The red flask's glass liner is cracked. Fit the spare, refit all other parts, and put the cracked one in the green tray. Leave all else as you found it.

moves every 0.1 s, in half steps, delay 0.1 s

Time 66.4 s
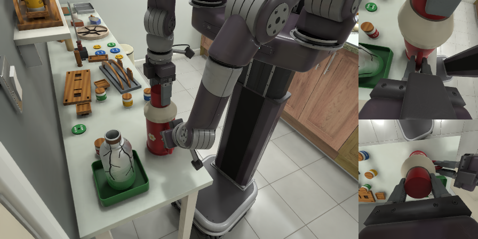C541 R495606394499600499544499410060e507482414 L503632379469569565590500543018e542528356

R506502505502612498500
R506502505500612498500
R506502503500612498500
R506502503500612498500
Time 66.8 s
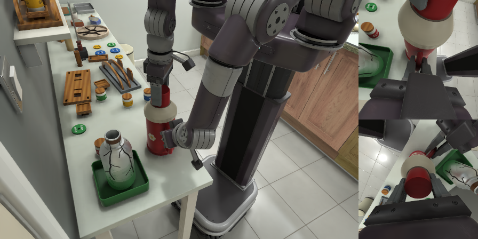C541 R495606394499600499464499407060e507483414 L503632379469570565590500543018e542528356

R506502503500612498500
R506502503500612498500
R506502503500612498500
R506502503500610498500
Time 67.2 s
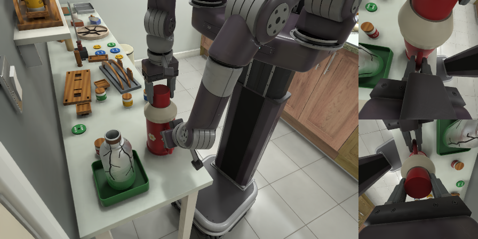C541 R495606394499600500407499463060e507483414 L503632379469569565590500543018e542528356

R504502500500596498500
R504502500500576498500
R504502502500544500500
R506502503500518500500
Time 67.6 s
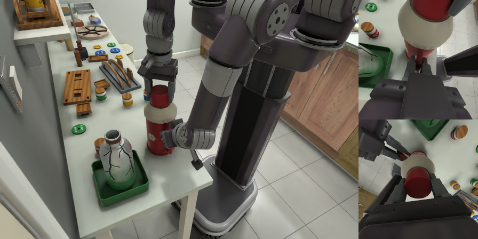C541 R495606394500600500403499525060e506483414 L503632379469569565590500543018e542528355

hold
hold
R502498502500500500500
hold
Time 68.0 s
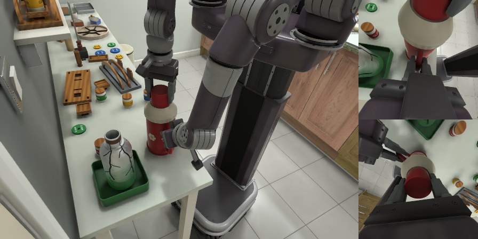C541 R495606394499600500404499528060e507483414 L503632379469569565590500543018e542528356

hold
hold
R502498500500500500512
hold
hold
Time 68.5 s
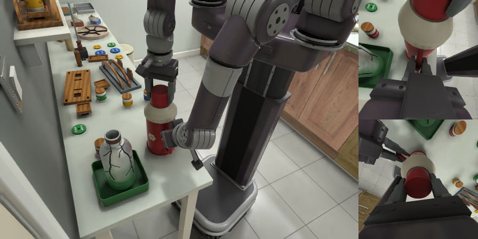C541 R495606394499600500404499528071e506483414 L503632379469569565590500544018e542528356

hold
R502500502500498500500
R502500502500476500500
R504500502498444498500
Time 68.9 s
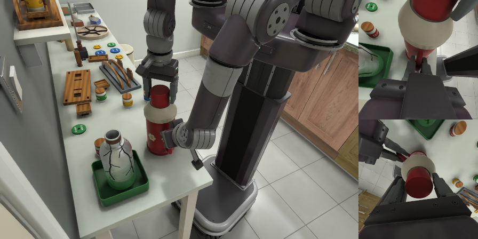C541 R495606394499600500404499527072e506483414 L503632379469569565590500544018e542528356

R504498502498418498500
R502496502500404500500
R502496502500396500500
R502498502500394500500
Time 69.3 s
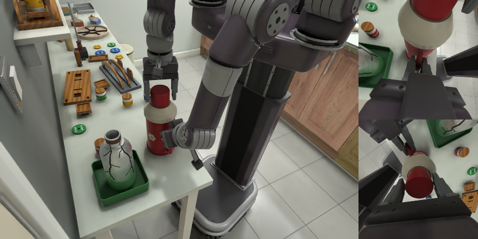C541 R495606394500600500404500473072e506483414 L503632379469570565590500544018e542528356

R500500502500394500500
R502500502500396500500
R502498502500396498500
R502498502500394498500
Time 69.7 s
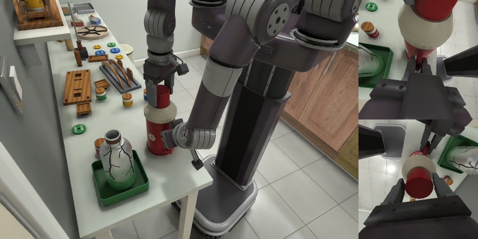C541 R495606394499600500451500413072e506483414 L503632379469569565590500544018e542528356

R500498500500394500500
R500498500500394500500
R502498502500394500500
R502498502500396498500
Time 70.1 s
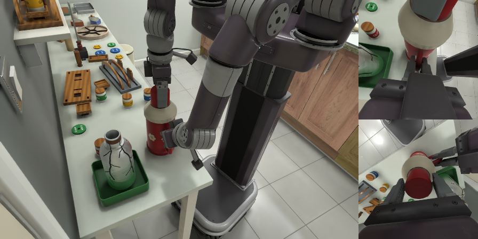C541 R495606394500600500537500407072e506483413 L503632379469569565590500544018e542528356

R502498500500396498500
R502500502500394500500
R502500502498394500500
R500498502498396500500
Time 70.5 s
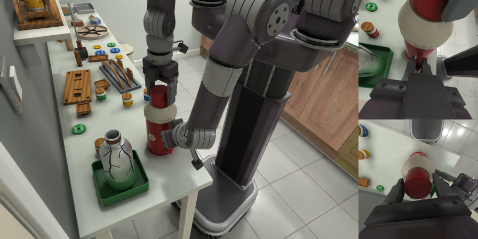C541 R495606394500600500587500451072e506483413 L503632379469569565590500544018e542528356

R500498502500408500500
R502498502500424500500
R502498500500450500500
R502498500500474500500
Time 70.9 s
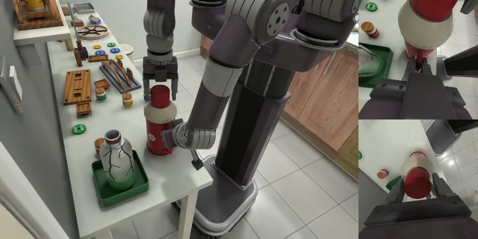C541 R495606394500600499598500521072e506482413 L503632379469569565590500544018e542528356

R502498502500488500500
hold
hold
R502500502500502500479
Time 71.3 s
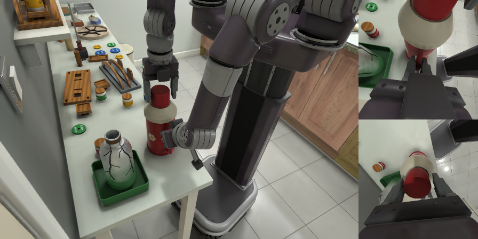C541 R495606394500600500595500530072e506482413 L503632379469569565590500544018e542528356

hold
hold
hold
hold
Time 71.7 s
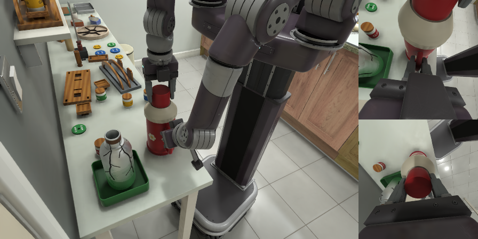C541 R495606394500600499596500529060e506482413 L503632379469569565590500543018e542528356

R504500502502522500500
R504500502502550500500
R502502502500576500500
R502502504500596500500
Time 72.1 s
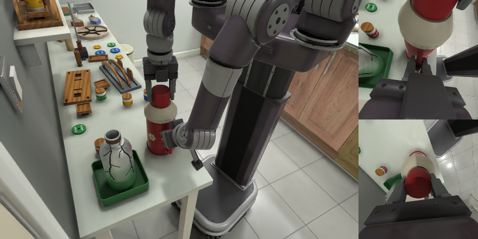C541 R495606394500600499599500512060e506482413 L503632379469569565590500543018e542528355

R504502504502606500500
R504502502502610500500
R504502502502610500500
R504502504502610500500
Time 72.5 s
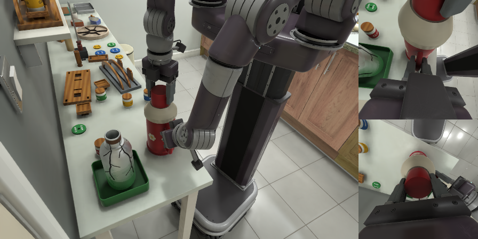C541 R495606393500600499575500434060e506483413 L503632379469569565590500543018e542528355

R504502504502608500500
R504502504502608498500
R504502504502608498500
R504502504502610498500
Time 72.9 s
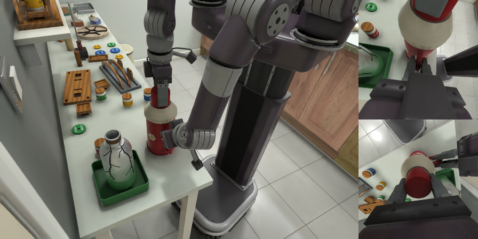C541 R495606394499600499514499401060e506483413 L503632379469569565590500543018e542528355

R504502504502610498500
R506502505502608498500
R506500503502608498500
R506500503502610498500
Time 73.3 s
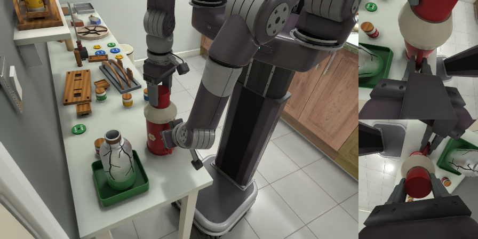C541 R495606394499600499439499421060e506483413 L503632379469570565590500543018e542528356

R504502504502610498500
R504502504500608498500
R506500503500596498500
R506500503500580498500
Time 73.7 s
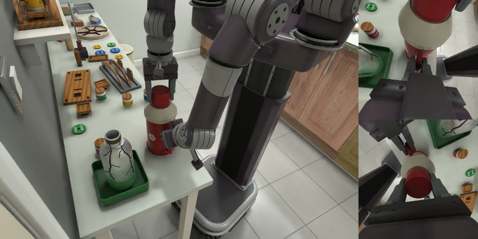C541 R495606394499600499400499498060e506483413 L503632379469570565590500544018e542528356

R504500502500550498500
R504500502500520498500
hold
hold
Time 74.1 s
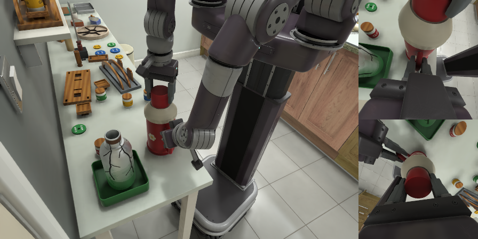C541 R495606394499600500404499528060e506483413 L503632379469569565590500543018e542528356

R504500502500500498513
hold
hold
hold
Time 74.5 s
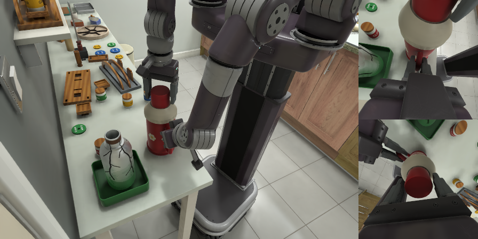C541 R495606394500600500404500528073e506483413 L503632379469569565590500544018e542528356

R502498502500488500500
R502498502500460500500
R502496500500432500500
R502496500500410500500
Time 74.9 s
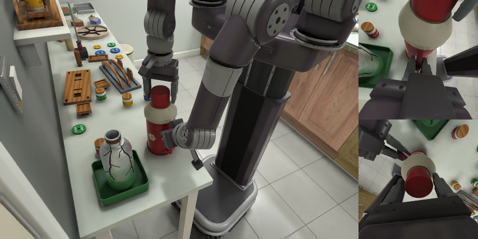C541 R495606394500600500401500515073e506483413 L503632379469569565590500544018e542528356

R502498502500398498500
R500500502500396498500
R500500502500394500500
R502498502498394500500e502502504
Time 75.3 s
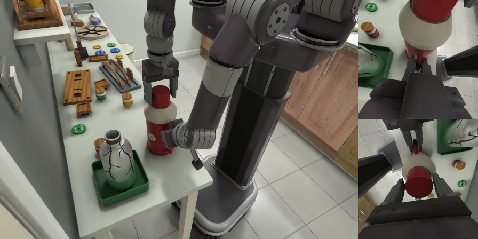C541 R495606394500600500416500446073e506483413 L503632379469569565590500544018e542528356

R502498502500394500500
R502498502500394500500
R502498500500394498500
R502498500500394498500
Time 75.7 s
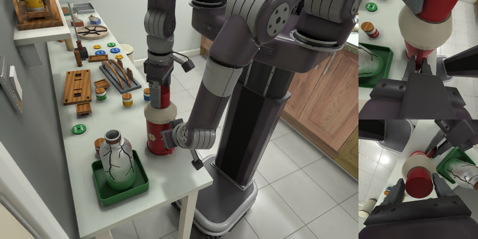C541 R495606394499600500479500402073e506483413 L503632379469569565590500544018e542528356

R500498502500394500500
R500500502500394500500
R502500502500394500500
R502498502500394500500
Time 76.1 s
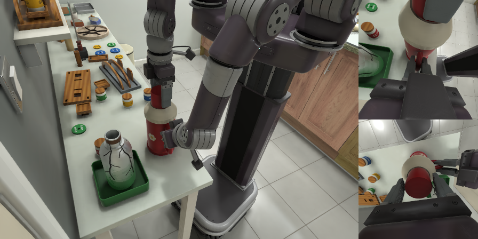C541 R495606394500600500555500416073e506483413 L503632379469569565590500544018e542528356

R502498502500394498500
R502498500500394498500
R500500500500394500500
R500498502498394500500
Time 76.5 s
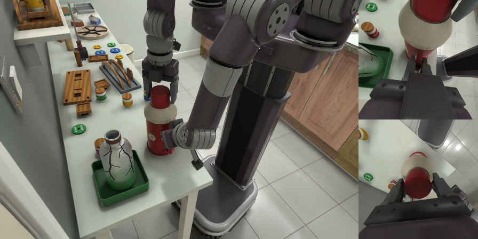C541 R496606394500600500598500480073e506483413 L503632379469569565590500544018e542528356

R502498502500400500500
R502498502500416500500
R502500502500436500500
R500498502500462500500
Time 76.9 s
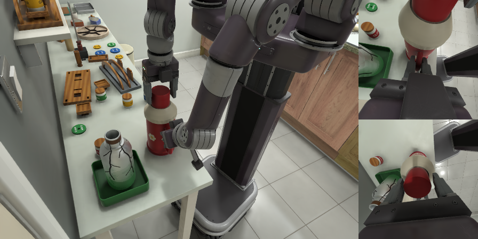C541 R496606394500600500587500550073e506483413 L503632379469569565590500544018e542528356

R500498500500482500500
hold
hold
R502498502500500500478
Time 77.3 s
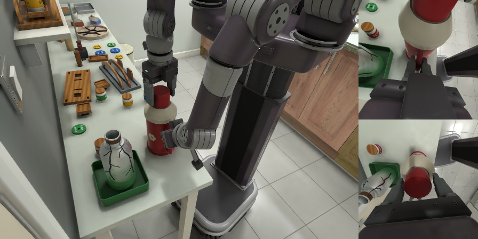C541 R495606394500600500576500565073e506483413 L503632379469569565590500544018e542528356

hold
hold
hold
hold
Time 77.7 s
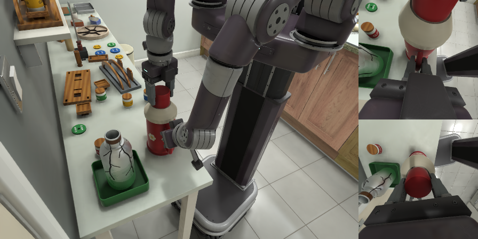C541 R495606394500600500576500565060e506483413 L503632379469569565590500543018e542528356

hold
R504500504500526500500
R502500502500556500500
R502502502500584500500
R502502502500600502500
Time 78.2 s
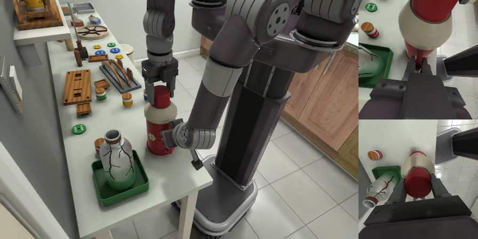C541 R495606394500600500587500549060e506483413 L503632379469569565590500543018e542528356

R504502504500606502500
R504502504500608502500
R502502504502610500500
R502502504502608500500
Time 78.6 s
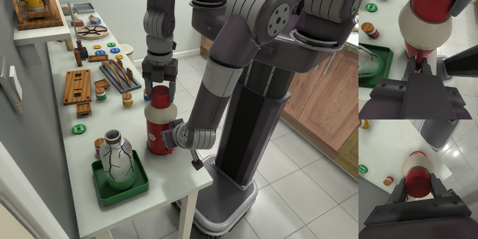C541 R495606394500600499594500466060e506483413 L503632379468569565590501543018e542528356

R502502504502608500500
R504502504502608502500
R504502504502608502500
R504502504502608500500
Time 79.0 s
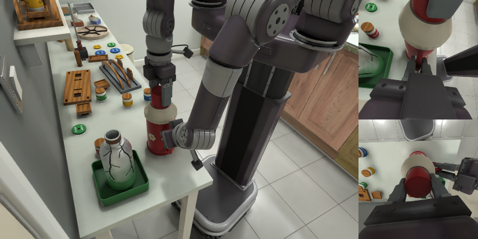C541 R495606394500600499550499414060e506483413 L503632379469569565590500543018e542528355

R502502504502608500500
R504502504502608498500
R504502504502608498500
R504502504504606498500
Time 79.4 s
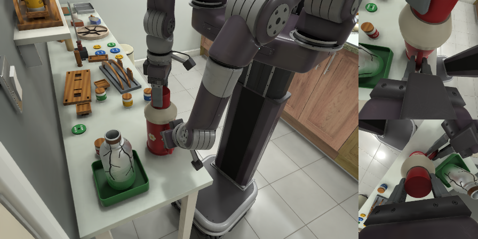C541 R495606394500600498473498404060e506483413 L503632379469569565590500543018e542528355

R506502503504598498500
R506502503502586498500
R504502504502570498500
R504502504502558498500
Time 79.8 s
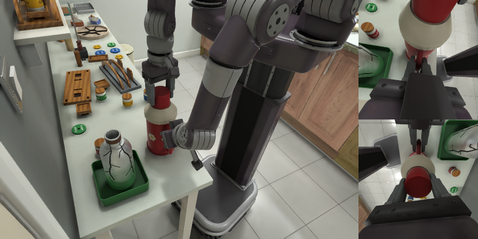C541 R495607394499600499417498445060e506483413 L503632379469569565590500543018e542528355

R504500502502548498500
R504500502502538498500
R504500502502532498500
R502500502502526498500
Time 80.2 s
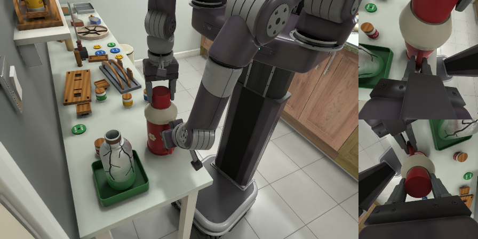C541 R495607394499600499403499478060e506483413 L502632379469569565591501542018e542528355

hold
R502500502500508498500
hold
hold
R502500502500512498500
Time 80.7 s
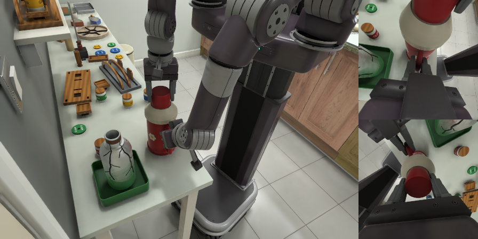C541 R495607394499600500401499484060e506483413 L502632379469569565591501542018e542528355

R502500502500516498500
R502502502500516498500
hold
hold
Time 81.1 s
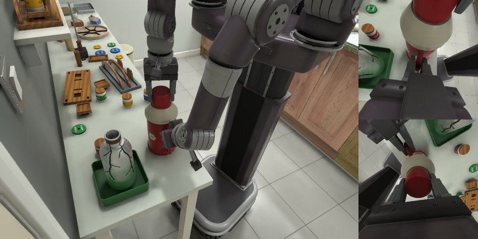C541 R495607394500600500401500488060e506483413 L502632379469569565591501542018e542528355

R502498502500500500500 L502498502500500500500
hold
hold
hold
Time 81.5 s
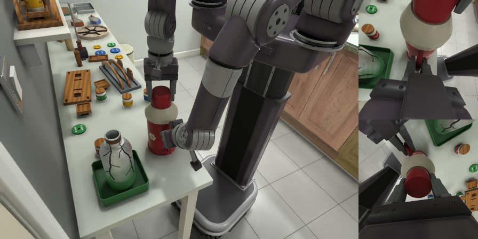C541 R496607394499600500401499488060e506483413 L502632379469569565591502542018e542528355

R500498502500500500526 L500498502500500500527
hold
hold
hold
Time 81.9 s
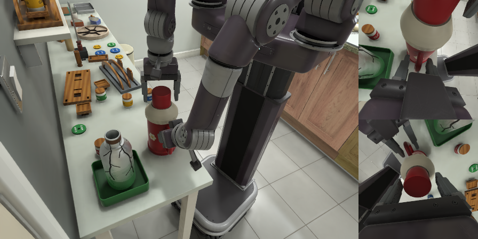C541 R495607394500600500401500488086e506483413 L502632379469569565591502542045e542528356

R502498500500502500509 L502498500500500500515
R502482500500508500500 L509488489496496496500
R502462500500508500500 L517476476491494493534
R504436504 L524458460489498493500
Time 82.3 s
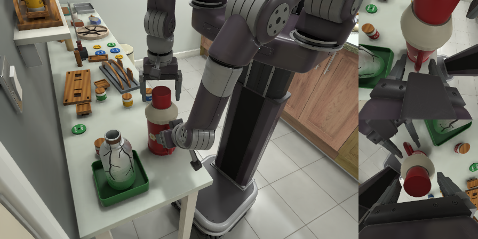C541 R495605394500600500400500490094e506482413 L503631378469570564590501543060e542526355

R505416509 L532444449487500495500
R515416526 L533436441490500495500
R527430549 L531436441
R529450551 L525446452
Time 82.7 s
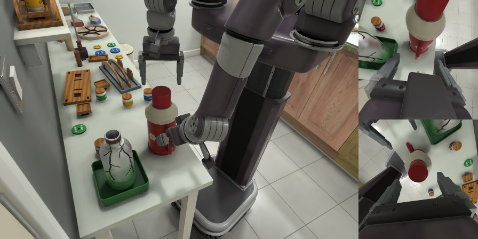C541 R497590396500600500400499492094e511470423 L508620367471576558590501544094e547513352

R522468543 L518462466
R513484526 L508478483
R505494511 L503492494
hold
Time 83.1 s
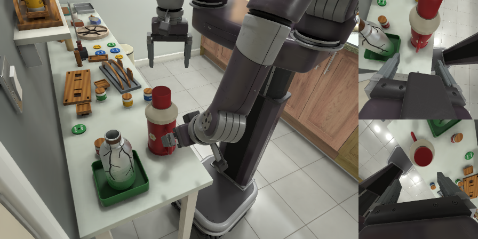C541 R501582405499600500400499492094e516463432 L512612360471576558590500544094e552507348

hold
hold
hold
hold
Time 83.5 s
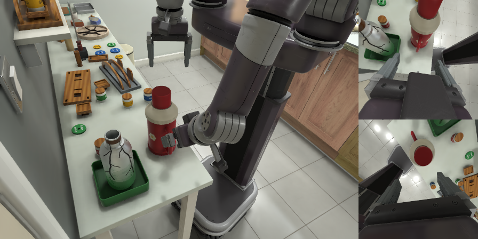C541 R501582405500600500400500492094e516462432 L512612359472576558590500544094e552506348

hold
hold
hold
hold
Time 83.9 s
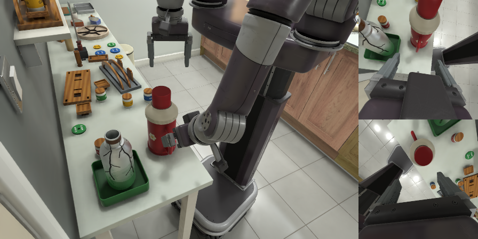C541 R501582405500600500400500492094e516462432 L512612359472576558590500544094e552506348

hold
hold
hold
hold
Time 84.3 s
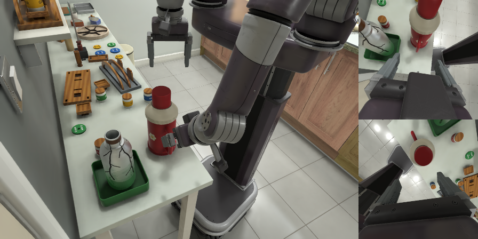C541 R501582405500600500400500492094e516462432 L512612359472576558590500544094e552506348

done
